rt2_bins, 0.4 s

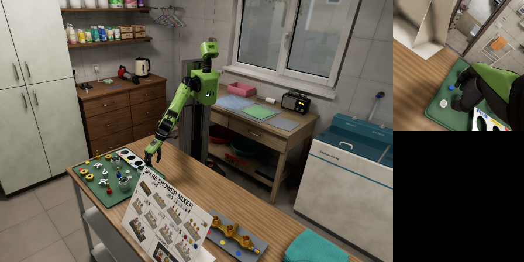R 574 -618 934, 0 0 -100, 31 -95 0, 34, tips 15 23 124, 24 71 125, 6 72 125, -10 40 66. Base. Camera 1718 -984 1775, -77 43 -47, 47 88 3

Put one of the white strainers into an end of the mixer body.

0 128 129 79 128 128 127 164 128 128 128 128 128 128 128 128 128 128 128 128 128 128 128
